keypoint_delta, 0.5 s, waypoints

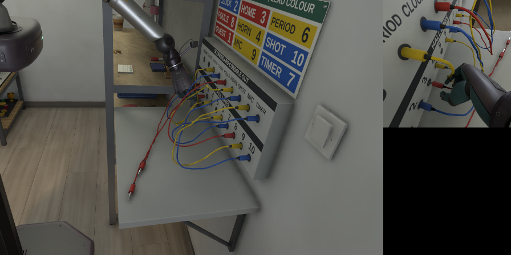R 73 458 1037, 49 77 42, 24 34 -91, 11, tips 15 28 124, 15 65 126, 7 44 72, -10 41 66, -22 39 59. Base. Camera 607, 7 51 86, 99 -13 0

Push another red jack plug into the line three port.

R500499500502504491498498507t500506500i501493500m500500502r500500500l500501499 B500500500
